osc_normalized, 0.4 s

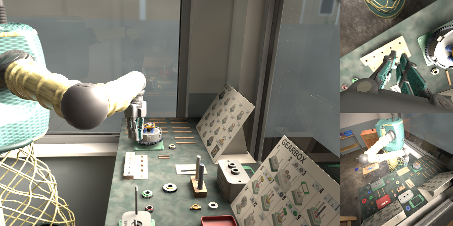R 458 -382 123, -1 -1 -100, 95 30 -1, 12. Base. Camera -69 -1436 640, 52 79 -33, 84 -54 3

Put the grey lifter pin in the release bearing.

[0.386, 0.400, 0.191, 0.000, 0.000, 0.000, 0.86, 0.000, 0.000, 0.000]
